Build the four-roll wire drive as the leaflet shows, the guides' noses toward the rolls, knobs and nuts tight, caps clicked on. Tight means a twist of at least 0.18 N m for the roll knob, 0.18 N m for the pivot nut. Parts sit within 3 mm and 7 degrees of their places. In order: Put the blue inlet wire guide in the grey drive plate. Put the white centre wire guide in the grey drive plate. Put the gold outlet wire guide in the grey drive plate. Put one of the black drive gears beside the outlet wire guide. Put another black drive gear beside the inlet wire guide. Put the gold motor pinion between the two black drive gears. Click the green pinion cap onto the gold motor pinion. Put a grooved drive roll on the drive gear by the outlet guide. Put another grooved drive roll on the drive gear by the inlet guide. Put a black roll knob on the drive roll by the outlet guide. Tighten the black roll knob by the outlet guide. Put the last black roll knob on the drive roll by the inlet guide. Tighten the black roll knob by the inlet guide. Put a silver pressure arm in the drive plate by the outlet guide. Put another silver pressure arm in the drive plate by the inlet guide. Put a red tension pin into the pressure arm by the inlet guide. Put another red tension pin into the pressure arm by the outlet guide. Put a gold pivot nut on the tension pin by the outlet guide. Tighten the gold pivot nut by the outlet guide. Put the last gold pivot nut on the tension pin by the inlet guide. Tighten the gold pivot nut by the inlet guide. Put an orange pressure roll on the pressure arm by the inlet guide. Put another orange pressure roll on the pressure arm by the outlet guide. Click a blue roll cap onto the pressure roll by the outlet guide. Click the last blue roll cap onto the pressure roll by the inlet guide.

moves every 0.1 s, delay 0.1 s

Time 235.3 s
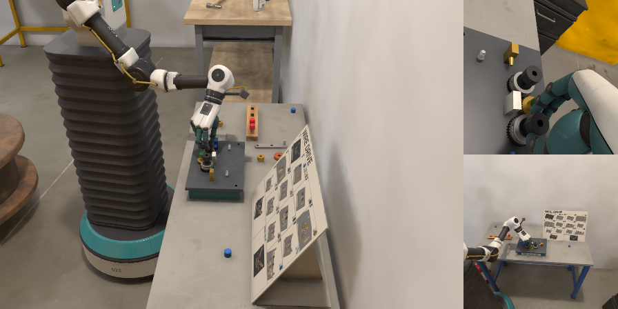C535 R479698553500600500447500415021t514528624i523564625m507564625r490543556l478542551e418659605

hold
hold
R499498501500498500500t501504499i500497499m500498499
R499498501500496500500t500500499i500499500m500499500
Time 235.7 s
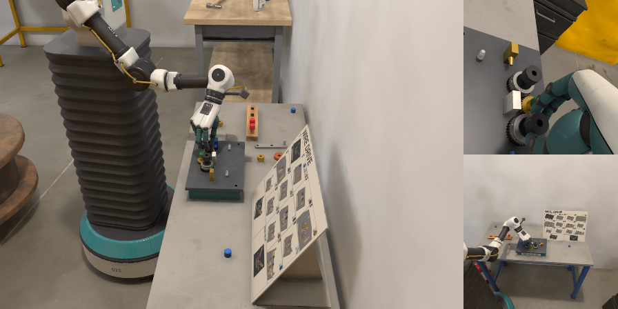C535 R479698553499600500448500415022t515528624i524565626m507565625r490543556l478542551e418658605

R499498501500493500500t500498500i500502500m500502500
R499498501500488500500t500496500i499504500m500504500
R500498501500470500500
R499499501500450500500t500498500i500503500m500503500r500499501l500500501
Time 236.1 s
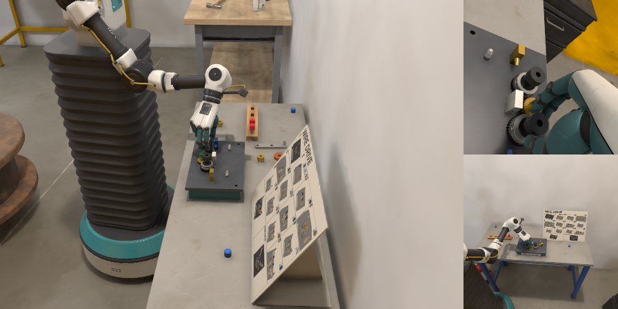C535 R479698553499600501456500410026t515526624i524567626m506567625r490543556l478542551e416660606

R498499501500438500500r500498504l500499504
R498498501500436499500l500499503
R499498500500435499500r500498506l501498505
R499498501500435499500r500500504l500500503
